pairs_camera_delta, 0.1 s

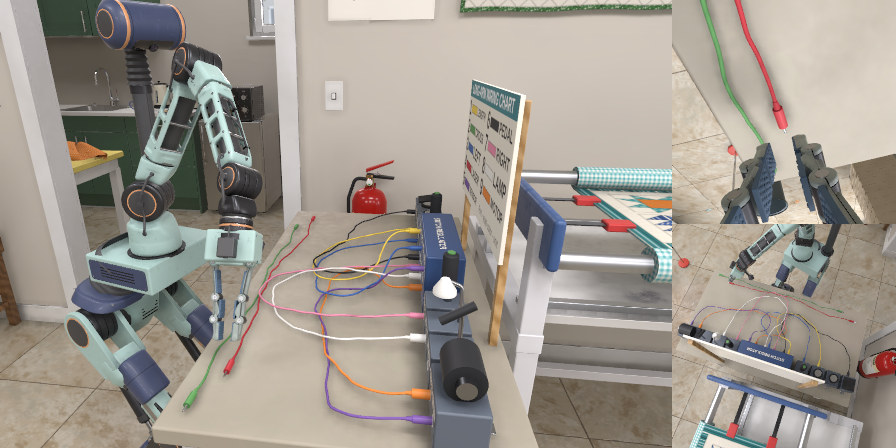R -200 194 828, -5 99 -16, 99 3 -10, 21. Base. Camera 548, 0 -94 -35

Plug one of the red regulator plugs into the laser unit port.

position x=+0 y=+3 z=+0 | base forward=+0 left=+0 turn_left=+0.0
